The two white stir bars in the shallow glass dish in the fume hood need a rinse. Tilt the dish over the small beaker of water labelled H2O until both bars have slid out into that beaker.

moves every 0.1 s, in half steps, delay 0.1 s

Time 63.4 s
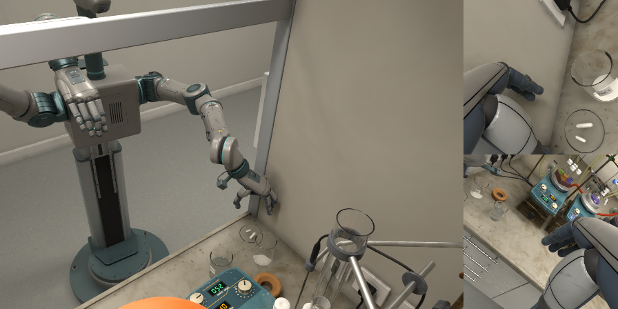C536 R422624446500600501571501429093t515490622i521603619m504605623r487605619l472601598e328617473 L532691446501600507401500513082t515501622i523405622m506404623r491468578l482468571e483647531

L501526494
L503542490
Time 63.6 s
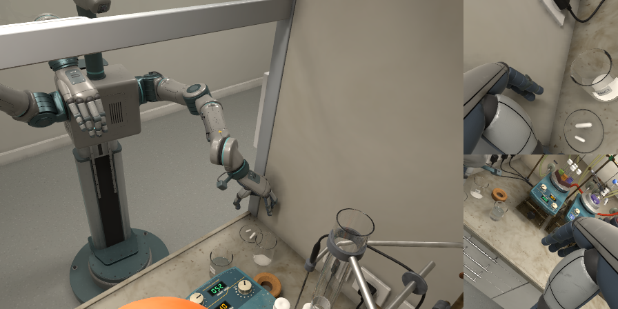C536 R422624446500600501571501429093t515490622i521603619m504605623r487605619l472601598e328617473 L532692446501600507401500513082t515501622i523405622m506404623r491468578l482468571e483648531

L503558490e500532490
L501572492e502536496
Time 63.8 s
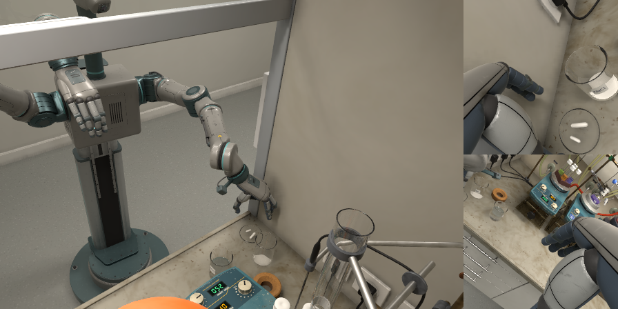C536 R422624446500600501571501429093t515490622i521603619m504605623r487605619l472601598e328617473 L533696445501600507401500513082t515501622i523405622m506404623r491468578l482468571e483650530

L502570496e503532498
L500558500
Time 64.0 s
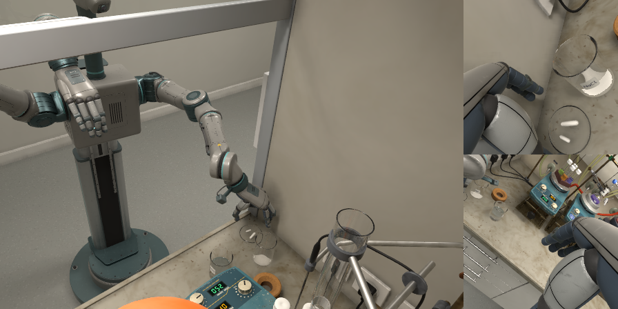C536 R422624446500600501571501429093t515490622i521603619m504605623r487605619l472601598e328617473 L533704444501600507401500513082t515501622i523405622m506404623r491468578l482468571e483654529

L500542500
L500528500
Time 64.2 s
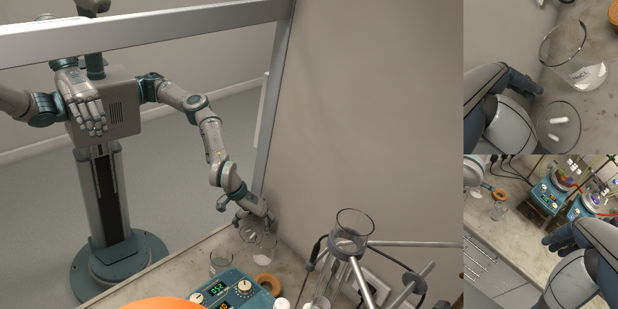C536 R422624446500600501571501429093t515490622i521603619m504605623r487605619l472601598e328617473 L533712444501600507401500513082t515501622i523405622m506404623r491468578l482468571e483658529

L500514500
hold
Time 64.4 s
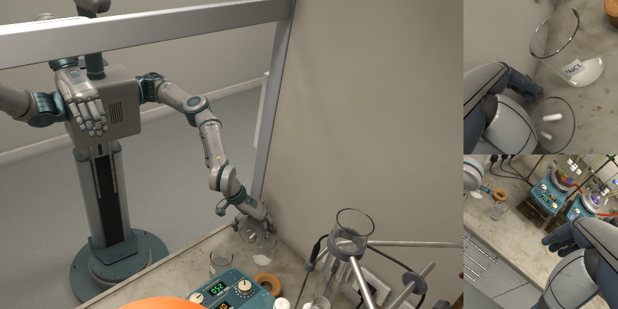C536 R422624446500600501571501429093t515490622i521603619m504605623r487605619l472601598e328617473 L533714443501600507401500513082t515501622i523405622m506404623r491468578l482468571e483658529

hold
L500500500t500499500i500501500m500501500
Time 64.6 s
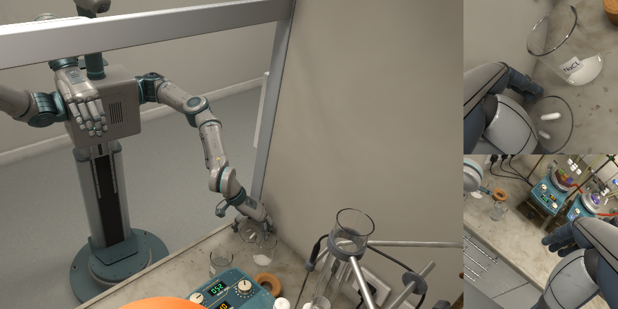C536 R422624446500600501571501429093t515490622i521603619m504605623r487605619l472601598e328617473 L533715444501600507401500513082t515501622i523405622m506404623r491468578l482468571e483658529

L500502500t500497500
L500508503500498500500t500493501i500503501m500504500r500501497l501500498
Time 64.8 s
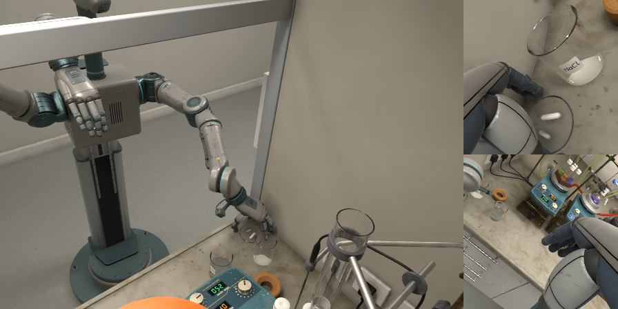C536 R422624446500600501571501429093t515490622i521603619m504605623r487605619l472601598e328617473 L533715444501600507401500513082t515501622i523405622m506404623r491468578l482468571e483658529

L500510503t500498500m500501500r500500499l501500500
L501510502t500499500m500502500
